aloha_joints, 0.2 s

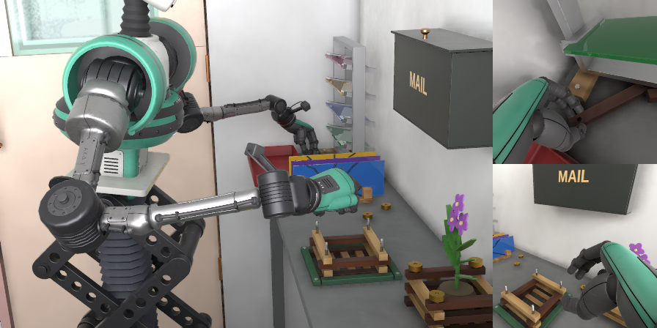R joints -6 54 18 104 118 -59 -30, 454 -297 212, 7 70 -71, 84 34 43, 32, tips 15 23 125, 24 71 126, 6 70 125, -10 40 66, -22 39 59. L joints 4 45 28 68 37 -51 29, 428 693 18, 21 -14 -97, -54 -84 0, 13, tips 16 -34 123, 24 -63 125, 6 -62 125, -11 -43 56, -22 -42 50. Torso joints 247. Base. Camera 402 -1432 641, -8 95 -29, 100 8 -4
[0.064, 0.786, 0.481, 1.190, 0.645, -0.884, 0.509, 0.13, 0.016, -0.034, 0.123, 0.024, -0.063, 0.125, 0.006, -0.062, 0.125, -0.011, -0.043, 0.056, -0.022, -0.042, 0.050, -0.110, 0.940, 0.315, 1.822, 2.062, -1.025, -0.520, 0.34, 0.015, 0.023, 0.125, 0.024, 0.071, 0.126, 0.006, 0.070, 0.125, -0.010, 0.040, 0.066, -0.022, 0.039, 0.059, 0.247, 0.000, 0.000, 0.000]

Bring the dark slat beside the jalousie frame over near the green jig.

[0.040, 0.792, 0.490, 1.191, 0.733, -0.863, 0.400, 0.00, 0.016, -0.050, 0.118, 0.023, -0.055, 0.123, 0.006, -0.054, 0.121, -0.011, -0.044, 0.055, -0.022, -0.042, 0.050, -0.111, 0.940, 0.316, 1.822, 2.062, -1.025, -0.520, 0.34, 0.015, 0.023, 0.125, 0.024, 0.071, 0.126, 0.006, 0.070, 0.125, -0.010, 0.040, 0.065, -0.021, 0.039, 0.059, 0.247, 0.000, 0.000, 0.000]
